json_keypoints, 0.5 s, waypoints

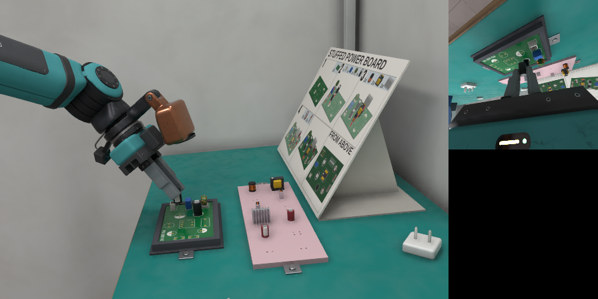R 618 189 67, 46 -36 -81, 61 79 -1, 15. Camera 430 -477 344, 38 88 -29, 90 -42 -8
{"arm": {"points": [562.3, 232.2, 164.0, 607.2, 174.9, 67.0, 628.5, 202.5, 66.8]}}

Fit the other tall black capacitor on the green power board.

{"arm": {"points": [561.9, 232.4, 148.1, 608.4, 177.1, 51.2, 626.4, 200.0, 51.1]}}
